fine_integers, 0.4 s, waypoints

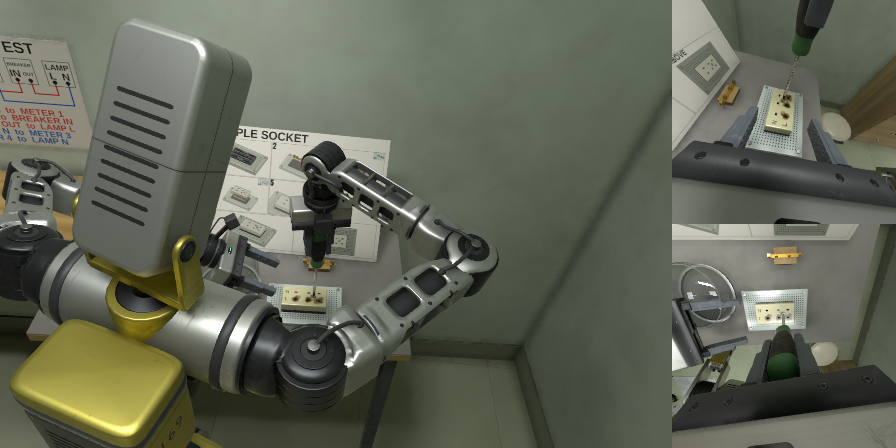R 395 -100 196, 0 -1 -100, 51 -86 1, 29. L 365 -11 99, 30 -83 -47, -94 -34 0, 70. Base. Camera -283 -329 925, 71 21 -68, 35 -93 8
39525,-10002,19585,30212,8288,-54,2888,36542,-1104,9910,18704,-13063,11208,7006,0,0,0

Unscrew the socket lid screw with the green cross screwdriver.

39616,-10048,20091,27112,15681,-62,1,36596,-1138,9892,18708,-13081,11184,7006,1,-2,-3
